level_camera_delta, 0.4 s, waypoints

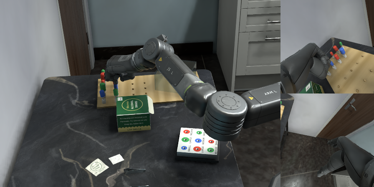R 252 559 1540, 0 100 0, -88 0 47, 96, tips 15 -12 123, 21 106 124, 4 106 125, -13 107 122, -28 104 102. L -117 731 1200, -27 94 21, 88 33 -34, 0, tips 22 -44 80, 17 -48 124, 6 -44 75, -10 -40 66, -22 -39 60. Camera 796, -3 55 84, 100 5 0

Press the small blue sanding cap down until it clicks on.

R501500500500500500500 L502523500t500500500i500500500m500500500r500501501l500500501
